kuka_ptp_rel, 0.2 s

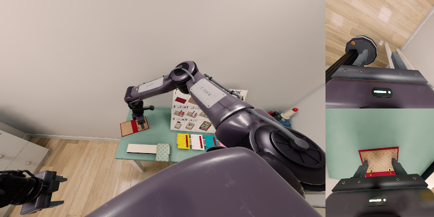R joints 85 12 -122 66 -58 9 67, 542 -94 815, 0 0 -100, -99 16 0, 69. L joints 106 82 -125 127 -73 -9 34, 329 331 919, 0 0 -100, 99 -15 0, 70. Torso joints 781. Base. Head -29 52. Camera 120 -34 1485, 54 -30 -79, -48 -88 0

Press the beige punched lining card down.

R: PTP_REL {A1 0.21, A2 0.10, A3 0.12, A4 0.25, A5 -0.18, A6 0.01, A7 0.07}
R: GRIP(69.6)
